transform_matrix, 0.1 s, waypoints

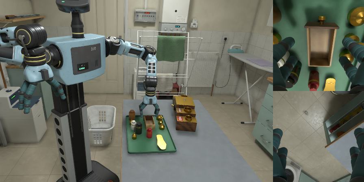R 327 -372 393, 0 0 -100, 0 100 0, 112, tips 19 -66 131, 19 66 131, -19 66 131, -19 -66 131. L 378 245 79, 0 0 -100, 74 67 0, 76, tips 19 46 131, 19 -46 131, -19 -46 131, -19 46 131. Base. Camera 936 -655 707, -54 74 -41, 80 60 4
right matrix: -1.000 0.000 -0.003 0.327 0.000 1.000 0.002 -0.372 0.003 0.002 -1.000 0.393; gripper: 0.112; thumb: 0.019 -0.066 0.131; index: 0.019 0.066 0.131; middle: -0.019 0.066 0.131; ring: -0.019 -0.066 0.131
left matrix: -0.673 0.739 0.001 0.378 0.739 0.673 -0.005 0.245 -0.004 -0.003 -1.000 0.079; gripper: 0.076; thumb: 0.019 0.046 0.131; index: 0.019 -0.046 0.131; middle: -0.019 -0.046 0.131; ring: -0.019 0.046 0.131
base: 0.000 0.000 0.000

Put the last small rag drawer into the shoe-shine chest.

right matrix: -1.000 0.000 -0.002 0.327 0.000 1.000 0.001 -0.372 0.002 0.001 -1.000 0.393
left matrix: -0.654 0.756 0.004 0.380 0.756 0.654 0.004 0.252 0.001 0.006 -1.000 0.069; gripper: 0.077; thumb: 0.018 0.046 0.131; index: 0.019 -0.047 0.131; middle: -0.019 -0.048 0.131; ring: -0.019 0.047 0.131
